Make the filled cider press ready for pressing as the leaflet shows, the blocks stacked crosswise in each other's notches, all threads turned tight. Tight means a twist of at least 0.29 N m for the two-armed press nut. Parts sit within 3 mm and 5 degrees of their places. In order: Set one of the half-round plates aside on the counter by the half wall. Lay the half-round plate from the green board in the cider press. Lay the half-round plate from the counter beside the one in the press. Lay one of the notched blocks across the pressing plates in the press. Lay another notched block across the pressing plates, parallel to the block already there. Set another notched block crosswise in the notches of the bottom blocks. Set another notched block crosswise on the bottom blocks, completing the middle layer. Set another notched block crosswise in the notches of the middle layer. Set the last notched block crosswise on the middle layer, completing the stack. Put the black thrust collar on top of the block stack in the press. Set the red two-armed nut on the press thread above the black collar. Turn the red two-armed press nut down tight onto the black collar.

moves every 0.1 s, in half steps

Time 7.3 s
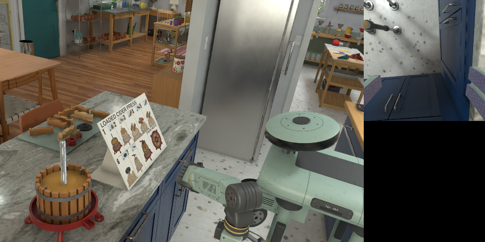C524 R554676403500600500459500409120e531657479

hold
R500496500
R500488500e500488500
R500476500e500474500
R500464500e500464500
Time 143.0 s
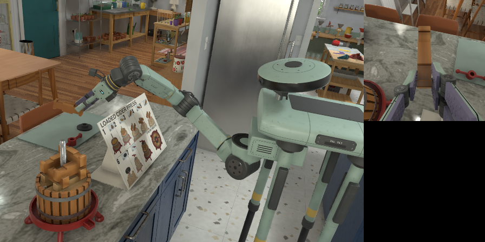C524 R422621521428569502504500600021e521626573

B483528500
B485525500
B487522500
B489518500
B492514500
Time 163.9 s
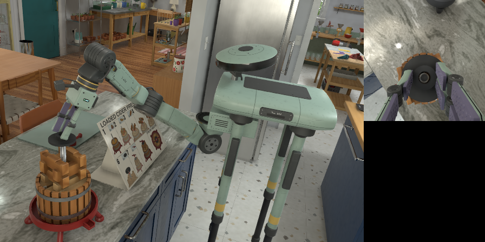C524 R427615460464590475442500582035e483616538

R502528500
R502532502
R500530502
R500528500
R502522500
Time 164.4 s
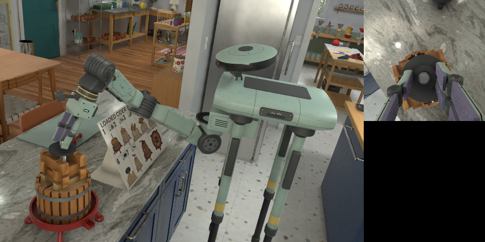C524 R427623460464590475442500582035e477621543

R502516500
R500510500
R500504500
hold
hold
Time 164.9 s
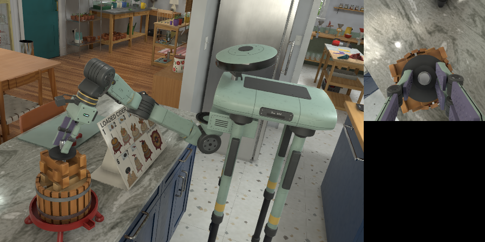C524 R427626460464590475442500582035e475623544

R500500500500500500512
hold
hold
hold
hold
hold
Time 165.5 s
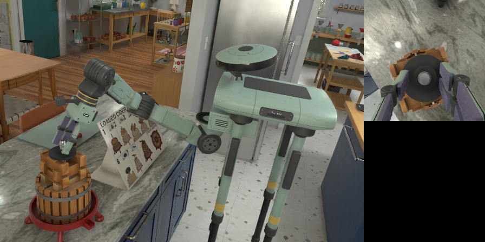C524 R427626460464590475442500582048e475623544

R518490512
R532480523
R537472528500498500500
R529468527
R509458524500494500500
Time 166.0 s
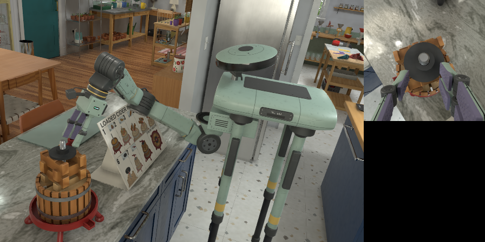C524 R434621465464590474442500581048e475620550

R486448528500492500500
R466442542500488500500
R455440558500484500500
R450448577500484500500
R456460589500484500500
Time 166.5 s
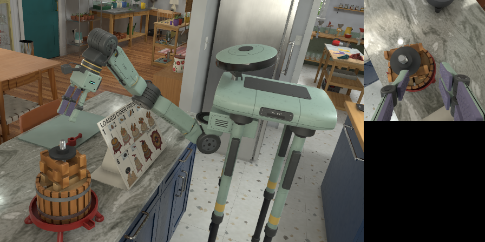C524 R425606478467590470432500574048e479613553

R461468596500482502500
R464474601500480502500
R467480603502482500500
R469484606502482498500e498500545
R475488603500482500500e496502548
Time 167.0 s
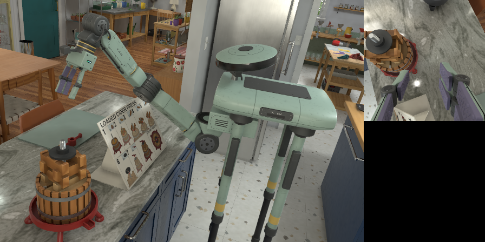C524 R416599505473589465421500561048e478611567

R478494608500482500500
R482496609500484500500
R486498610500484500500
R490502610500484500500e510498566
R497506610500484500509e518494569
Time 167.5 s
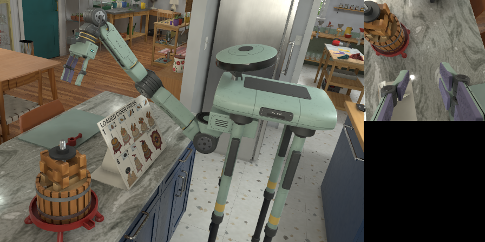C524 R411598535478589460412500547048e479612584

R501508609500486500500e520496570
R501510607500488500500e520500566
R503514609498488500500e524502567
R507516610498488502500e526504567
R511518611496490501500e529506566
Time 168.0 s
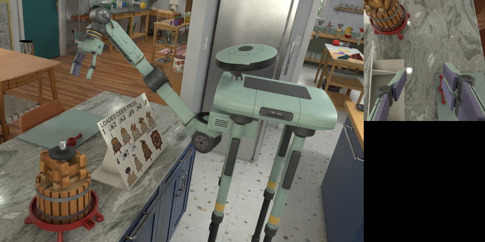C524 R412601564482588456407499536057e485612603

R513518607496492501500e530506562
R516522606496492501500e530508560
R518524604496492501500e530510558
R519532602494494501500e528518559
R516538594494496501500e528526559
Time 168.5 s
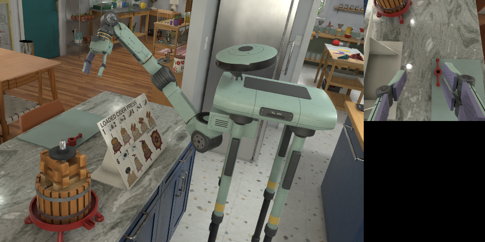C524 R416607593484585450404499529057e493615620

R510550574496498501500
R503558552496498501500
R490574527496498501500
R480590508496498501500
R470598489494500501500
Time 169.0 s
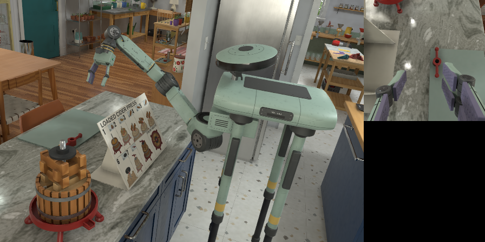C524 R415625605484583446404499527057e498628634

R464598476494502501500
R460596467494502501500
R459596462493502503500
R458594458495502503500
R458592458496502501500
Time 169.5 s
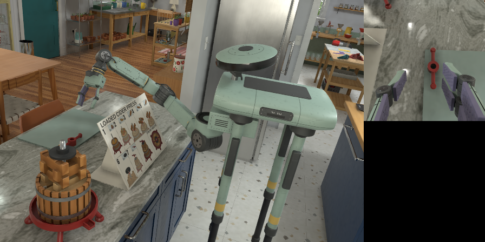C524 R405652596482579442404500529057e495645639

R458592456496504501500
R460594458
R467584464498502502500
R472572469
R480562479500502502500
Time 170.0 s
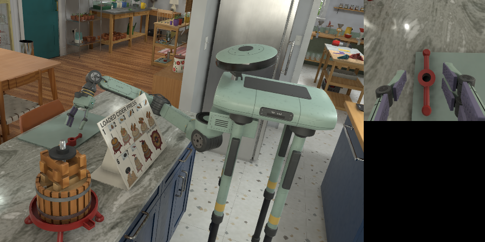C524 R395675586481578440405500531057e490659637

R488542489
R497524495
hold
hold
hold
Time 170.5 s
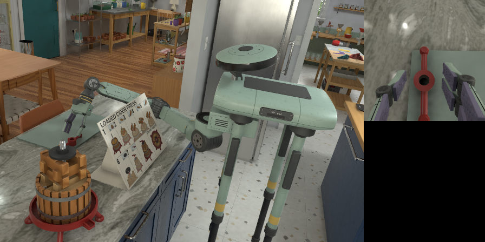C524 R394681584480578440405499531057e490662637

hold
R500512502
R500524502500500498500
R500534502
R500538500
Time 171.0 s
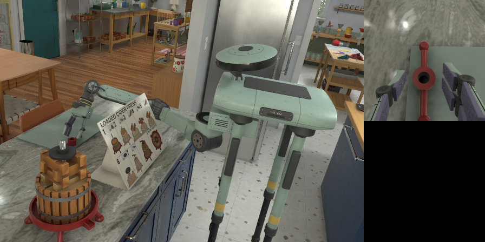C524 R393686584481578440405500531057e490664638

R500534500
R500526500
R500512500
hold
hold
R502500500500500500460
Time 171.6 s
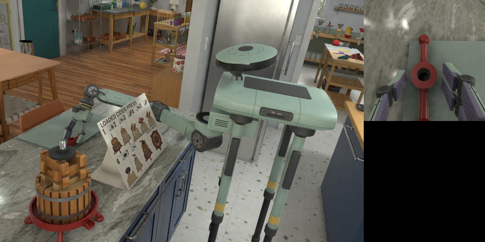C524 R393691584481578440405500531057e491667638

R500500500500500500460
R500500500500500500460
R500500500500500500460
R500500500500500500460
R500500500500500500490
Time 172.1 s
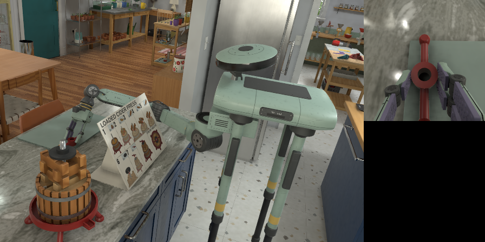C524 R394691584480578440405500531040e491667638

R500500500500500500490
R500500500500500500490
hold
hold
hold
hold
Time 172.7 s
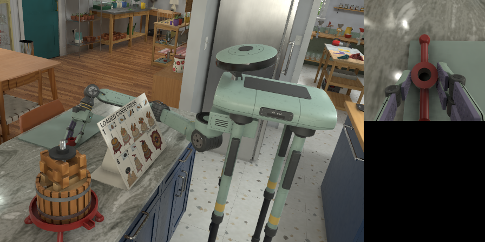C524 R394691584480578440405500531039e491667638

R500478500
R500456500
R502430500
R507420506498502502500
R522410513495506503500
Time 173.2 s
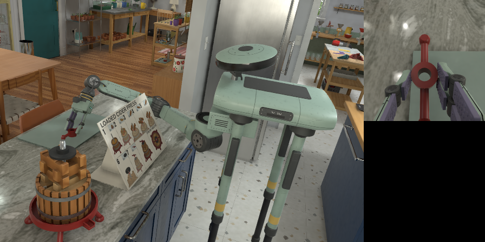C524 R395676585480577440405500532039e490661638

R538408521493508503500
R546408522491508504500
R548408517489508504500
R544406504489508504500
R539402490489508502500
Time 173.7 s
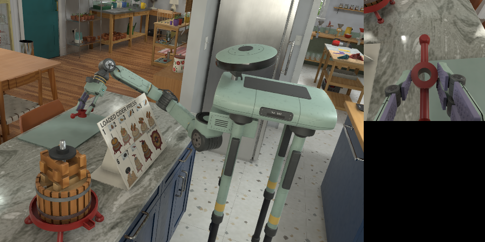C524 R406651588472571436408500540039e500653645

R532400474491506502500
R528402467495504503500
R527402463
R525402460498502502500
R523408462
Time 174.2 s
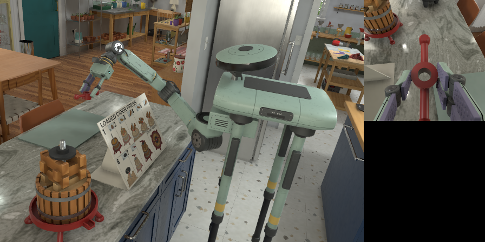C524 R414625579469569435410500543039e501639642

R522414466
R519428471498498500500
R515444479
R506472489
R503490497
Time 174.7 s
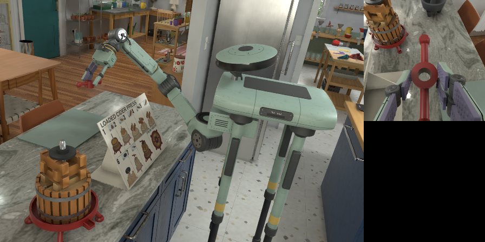C524 R417611573469569434409500543039e500629637

R500498500
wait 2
B498504500
B494510500
R500498498500500502500 B490517500
B486524500
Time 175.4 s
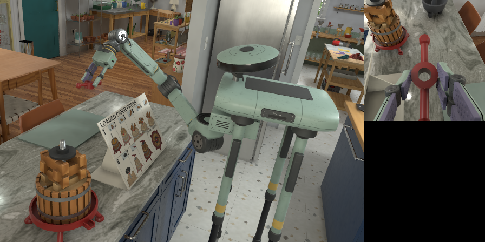C524 R419611569469568434409500542039e501629633

B483530500
B480534500
B478537500
B476540500
B476540500
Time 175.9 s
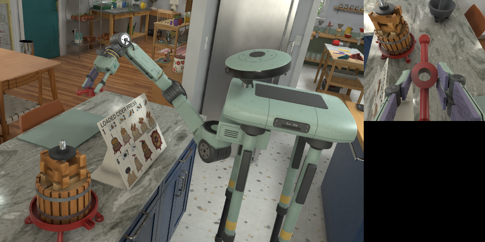C524 R425611549469568434410500543039e508629612

B477539500
B478538500
B480535500
B482531501
R502498502 B485526501
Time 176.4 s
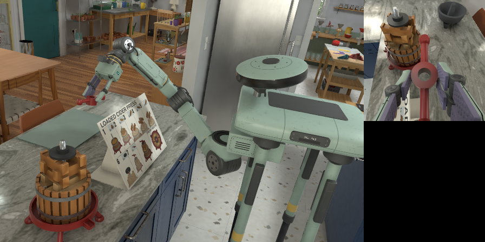C524 R432611527469568434409500542039e515629590

B488519500
B492513499
hold
hold
hold
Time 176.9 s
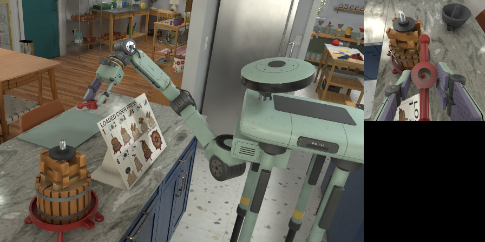C524 R435611520469568434410500543039e517629584

hold
hold
hold
hold
R498490481
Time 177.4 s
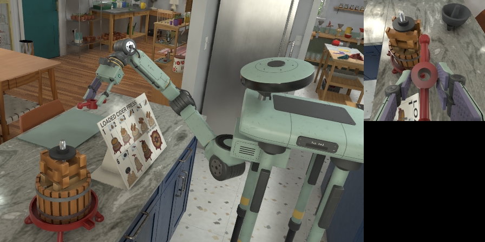C524 R435611521469568434409500543039e517629584

R494484460502500498500
R492484433504498499500
R489486412504498499500
R487488401507498497500e450484440
R487490399507496497500e443490432
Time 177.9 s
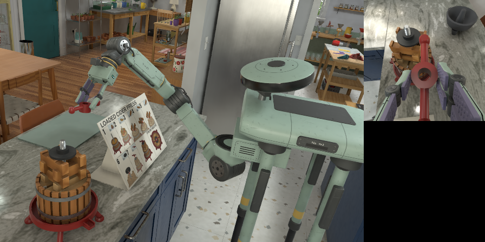C524 R432608502471572437409500541039e509624573

R486496395507496497500e442496426
R487500393507498497500e451492424
R488504397507498497500e461488426
R489506401504498499500e461494426
R488508413504498499500e466504431
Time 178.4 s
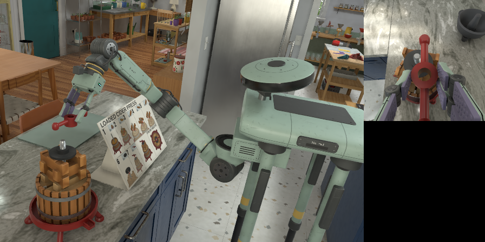C524 R428609473476577441408500538039e496622552

R490512432e476502450
R495516456
R499518477500500500500
R500512492
hold
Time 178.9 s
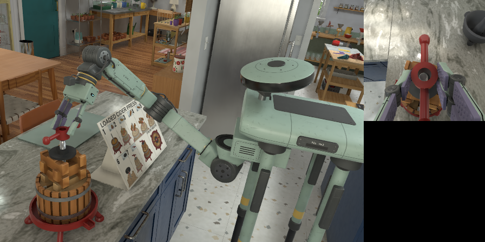C524 R427613462477578442407500538039e493623545

hold
hold
R500498500
hold
hold
R500498502
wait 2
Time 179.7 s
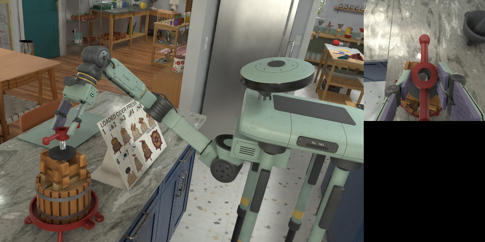C524 R427613462477578442407500538039e493623545

hold
R503504497
R504510493502500500500
R501514494
R501516496
R500514500
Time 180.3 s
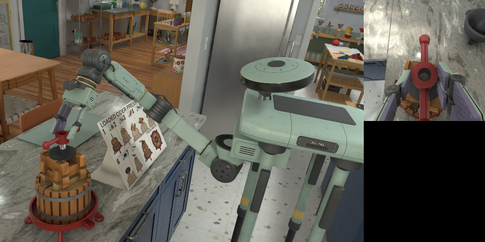C524 R427616461476578443407500538039e492624546

R500510502
hold
R500502500
hold
hold
R502502500500514502500
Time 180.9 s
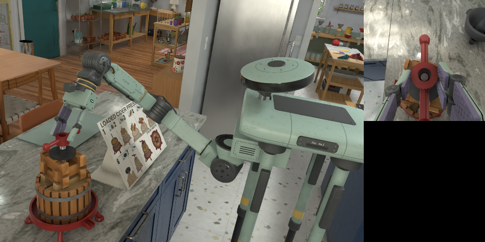C524 R427618461476578442408500539039e492625547

R502502498500530502500e507498516
R502502498502538500500e504502509
R502502498502536500500e500502502
R502502498502536500500e498502498
R503502497502538500500
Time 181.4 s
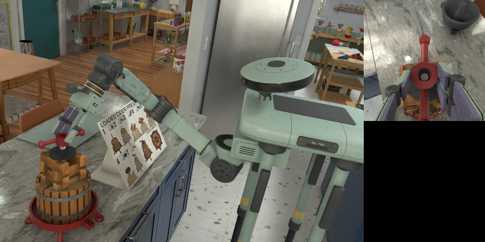C524 R428618461458578454426500567039e493625549

R503502497502538500500e502492492
R503502497502536500500e495496485
R503502497502536500500
R501502496502534500511e500490482
R500502498502522500500
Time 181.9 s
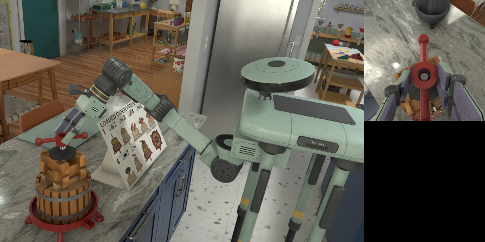C524 R428618460445578470452500588043e493623546

hold
hold
hold
hold
R500480500500500498500
R500462502501500496460
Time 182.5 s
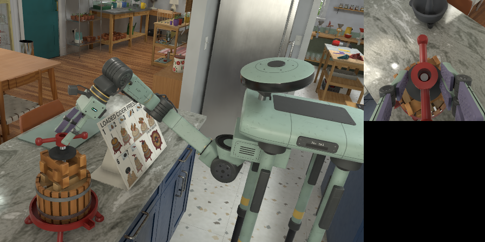C524 R428617460445579471453500588051e493621544

R494458507503500495460
R486466517503500495460
R474484535504500493460
R465500548504500491465
R465518546504500491500
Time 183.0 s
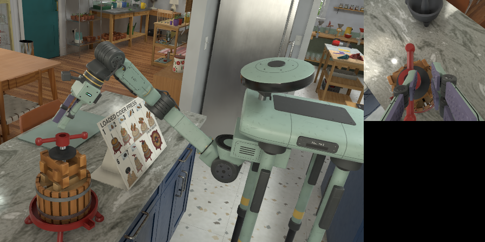C524 R423610467451583474453500588018e494617539

R474532535506500493500
R485546521505500495500
R500550508503500495500e488530518
R540534505
R578512501
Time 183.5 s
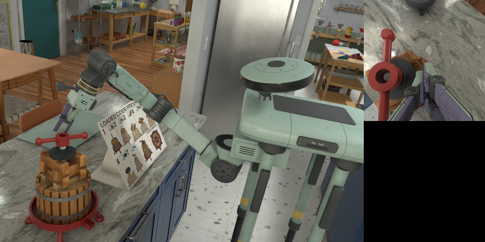C524 R423621472456586476453500588000e493623545

R589498478
R579498448
R548502420
R523502405
R486500407e482488414
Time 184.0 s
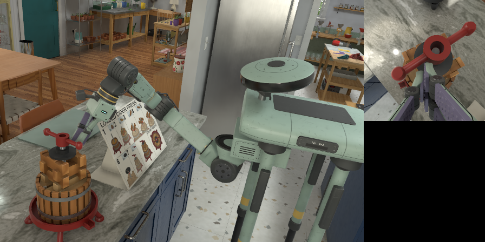C524 R439621458455586477453500588000e493619541

R450500418
R422502446
R409500478
R408500517
R418502548
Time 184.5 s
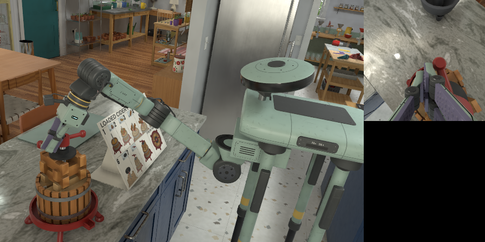C524 R420621446457587477453500588000e490619521

R440500577
R469500596
R509502598
R545502586
R571500559e517514592
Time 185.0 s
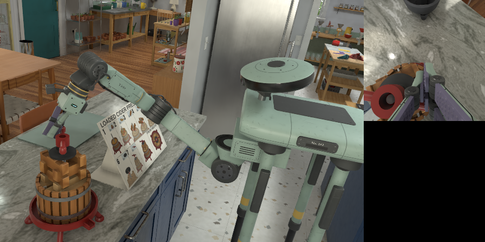C524 R417621469455586476453500588000e492621539

R587502531
R593502494
R587502460
R563500428
R536502410
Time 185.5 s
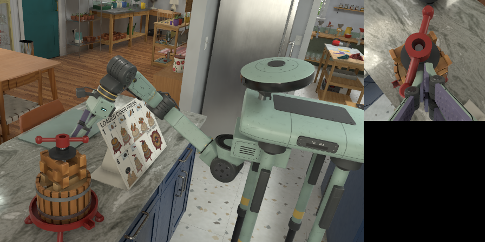C524 R438621465455586477453500588000e495620547

R498502405
R464502412
R433500434
R412500462
R405502502
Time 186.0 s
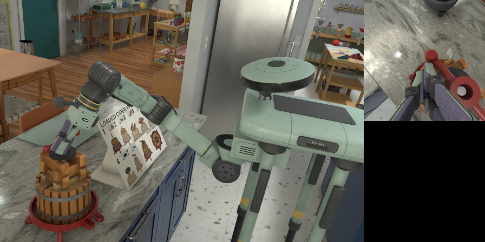C524 R427622445456587477453500588000e491617525

R410502536
R430502569e493516515
R458502587
R493502599
R529500592
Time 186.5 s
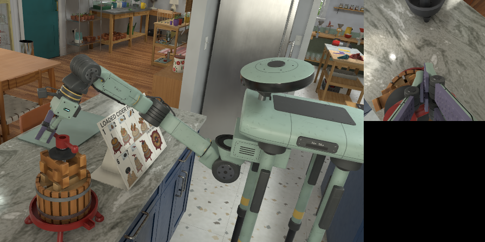C524 R413622462456587476453500588000e490620532

R563500569
R583502549
R592502508
R592502473e510498521
R575502437
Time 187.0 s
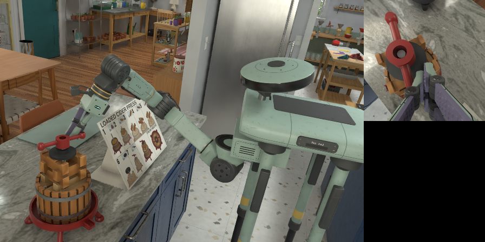C524 R433622470455586476453500588000e496621550

R549504417
R513500405
R477500407
R442500426e473508410
R419502450e470522412
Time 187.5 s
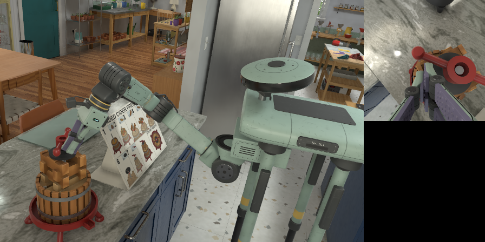C524 R433622448456587477453500588000e491618531

R407504486e481518437
R405504520
R424502555
R446502580
R479502598
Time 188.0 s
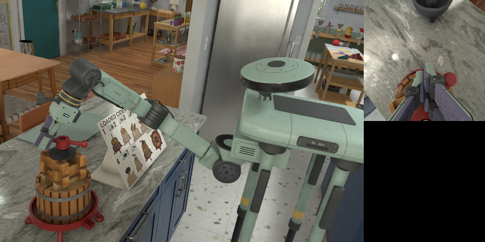C524 R413623455456587476453500588000e489621525

R513502599
R552500581
R574500557
R578502529e515510561
R572502506
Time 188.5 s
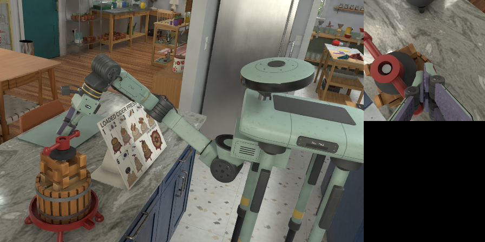C524 R425623473455586476453500588000e493624548

R556502488
R538502484
R521500490
hold
hold
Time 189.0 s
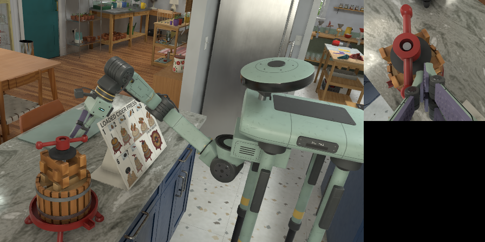C524 R434623471455586477453500588000e494624550

R500500498
hold
hold
R521500468
R538500437
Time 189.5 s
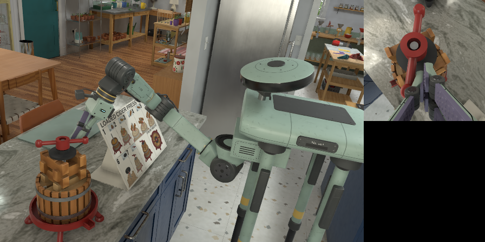C524 R437624466456586476453500588000e494624549

R527500416
R500500414
R469502417
R445502435
R427502459
